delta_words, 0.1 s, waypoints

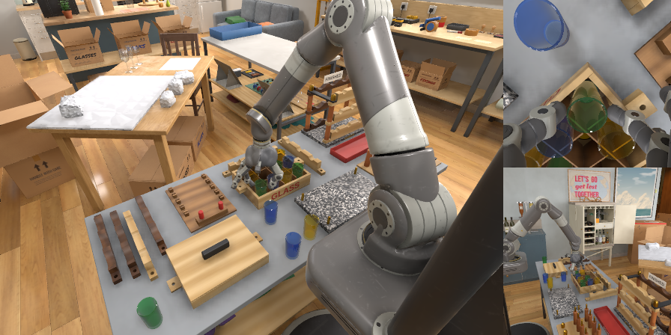R 15 693 788, -2 100 0, -98 -2 21, 51, tips 0 -39 176, 30 97 175, 0 36 178, -30 97 175. Base. Camera 784, -2 62 79, 100 3 0

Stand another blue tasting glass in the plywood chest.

R left 1 tipaway 0 open 7t500498500i500517490m500504500r500522486 B500500500
